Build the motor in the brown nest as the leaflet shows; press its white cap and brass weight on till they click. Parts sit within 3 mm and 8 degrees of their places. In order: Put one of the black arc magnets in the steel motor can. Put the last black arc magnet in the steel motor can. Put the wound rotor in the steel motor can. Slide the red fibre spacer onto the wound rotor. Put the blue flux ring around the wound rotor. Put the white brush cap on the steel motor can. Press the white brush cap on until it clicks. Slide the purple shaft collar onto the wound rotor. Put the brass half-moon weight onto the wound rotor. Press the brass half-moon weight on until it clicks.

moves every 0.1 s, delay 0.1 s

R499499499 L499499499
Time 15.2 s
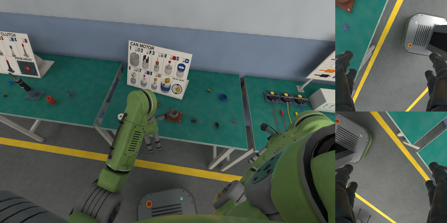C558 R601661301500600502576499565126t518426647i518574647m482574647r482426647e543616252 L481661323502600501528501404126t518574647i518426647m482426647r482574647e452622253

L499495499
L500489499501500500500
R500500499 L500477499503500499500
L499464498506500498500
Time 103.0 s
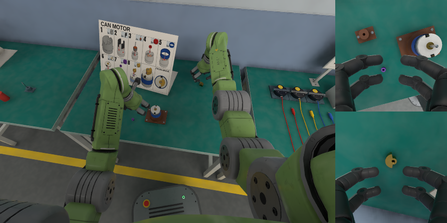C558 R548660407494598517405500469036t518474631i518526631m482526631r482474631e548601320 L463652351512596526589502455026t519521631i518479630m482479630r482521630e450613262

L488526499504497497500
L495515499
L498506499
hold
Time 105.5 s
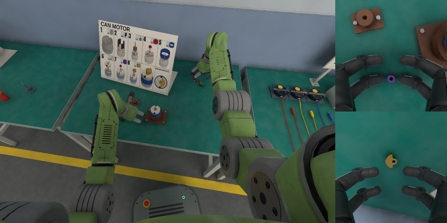C558 R547661407494598517405500470036t518474631i518526631m482526631r482474631e548601320 L458670351514594532591500460021t519518631i518481630m482480630r482520630e448622255

Li500505500m500505500r500495500
Lt500498500i500505500m500505500r500495500
Lt500498500i500505500m500505500r500495500
Lt500497500i500505500m500505500r500495500
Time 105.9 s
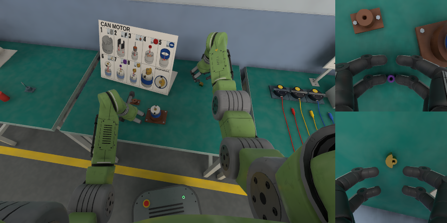C558 R547661407494598517405500470036t518474631i518526631m482526631r482474631e548601320 L458670351514594532591500460011t519514630i518487631m482486630r482514630e448622255

Lt500496500i500505500m500499500r500501500
Lt500496500i500505500m500499500r500501500
L500501499t500496500i500505500
Lt500496500
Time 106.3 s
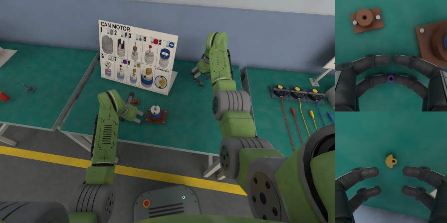C558 R547661407494598517405500470036t518474631i518526631m482526631r482474631e548601320 L458670351514594532591500460001t519510631i518493631m482487630r482513630e448622255

Lt500496500
Lt500498499i500501499
Lt500499498i500504497m500503499r500497499
hold
Li500505498m500504499
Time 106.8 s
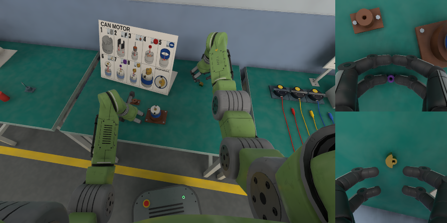C558 R547661407494598517405500470036t518474631i518526631m482526631r482474631e548601320 L458670351514594532591500460000t519507631i518494631m482487630r482513630e448622255

Lm500503499r500497499
hold
hold
L500495499
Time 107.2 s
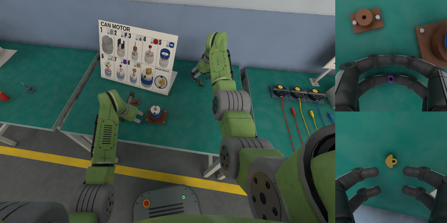C558 R547661407494598517405500470036t518474631i518526631m482526631r482474631e548601320 L458670351514594532591500460000t519508630i518496631m482488630r482513630e448622255

L500489499
L501480500
L504472500
L512461501500499500500i500503498
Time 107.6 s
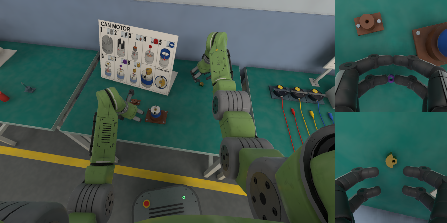C558 R547661407494598517405500470036t518474631i518526631m482526631r482474631e548601319 L458665351514594532591500460000t519508630i518496631m482488630r482513630e448621255

L521453502500497500500
L532453503500496500500
L541459504499496500500i500502498
L547470505499496500500t500499499
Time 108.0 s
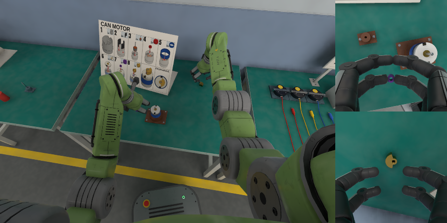C558 R547661407494598517405500470036t518474631i518526631m482526631r482474631e548601320 L469647352513594533593500463000t519508630i518496630m482488630r482513630e450616259

L545482505500495500500
L534495503
L520503501500498499500
L508505500
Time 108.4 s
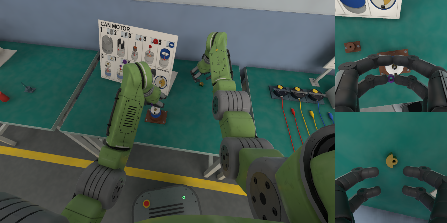C558 R547661407494598517405500470036t518474631i518526631m482526631r482474631e548601319 L485641354510594533595501468000t519509630i518496630m482488630r482513630e455612265

hold
L500500499
hold
L500500499
L500504501
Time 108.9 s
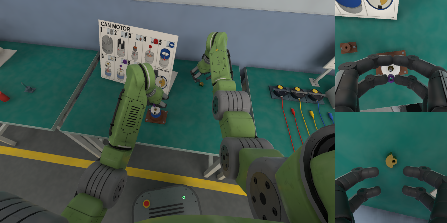C558 R547661407494598517405500470036t518474631i518526631m482526631r482474631e548601319 L486642354511594533595500469000t519509630i518496630m482488630r482513630e456612266

L500508503
L500510504
L500509503
L500508500
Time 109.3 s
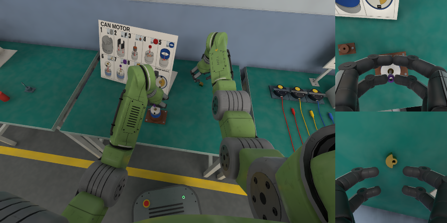C558 R547661407494598517405500470036t518474631i518526631m482526631r482474631e548601319 L486645356511594533595500469000t519509630i518496630m482488630r482513630e456613266

L500508499
L499508498
L499509498
L499509499
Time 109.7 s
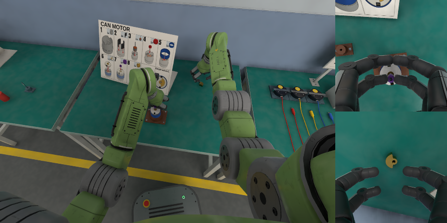C558 R547661407494598517405500470036t518474631i518526631m482526631r482474631e548601319 L487649356511594533595500469000t519509630i518496630m482488630r482513630e456615266

L500508500
L500505499
hold
hold
